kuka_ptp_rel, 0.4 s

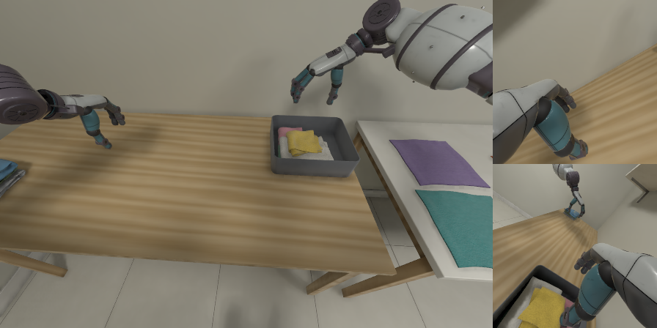R joints 112 47 -79 76 120 -76 -62, 814 -236 1058, 1 6 -100, 5 100 6, 100, tips 21 -2 153, 30 118 154, 6 118 155. L joints 138 82 -116 120 56 -51 51, 685 430 1015, 14 0 -99, -99 -2 -14, 80, tips 21 -8 153, 30 -108 154, 6 -108 154. Torso joints 443. Base. Head 0 49. Camera 212 0 1395, 66 0 -75, 0 -100 0

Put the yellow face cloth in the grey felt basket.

R: PTP_REL {A1 2.43, A2 -0.15, A3 0.12, A4 -1.88, A5 1.53, A6 -2.33, A7 -0.20}
R: GRIP(100.1)
L: PTP_REL {A1 0.04, A2 -0.01, A3 0.03, A4 -0.01, A5 0.05, A6 -0.03, A7 -0.03}
L: GRIP(79.5)
